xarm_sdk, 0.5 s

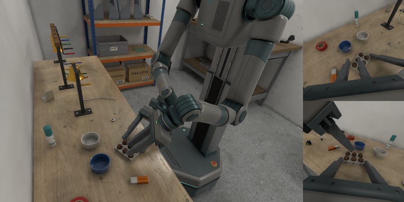R 640 251 19, 82 39 -42, 43 -90 0, 89. L 675 299 58, 60 -27 -75, -42 -91 0, 30. Camera 851 703 584, -42 -70 -57, -88 46 9
right.set_servo_cartesian([640.4, 250.8, 19.0, -179.4, -65.0, 24.9])
right.set_gripper_position(591)
left.set_servo_cartesian([674.7, 299.4, 58.3, -179.9, -41.1, -24.7])
left.set_gripper_position(202)

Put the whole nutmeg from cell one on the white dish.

right.set_servo_cartesian([640.3, 250.7, 16.7, -179.3, -65.0, 24.8])
right.set_gripper_position(526)
left.set_servo_cartesian([674.1, 299.6, 33.2, -180.1, -41.1, -24.1])
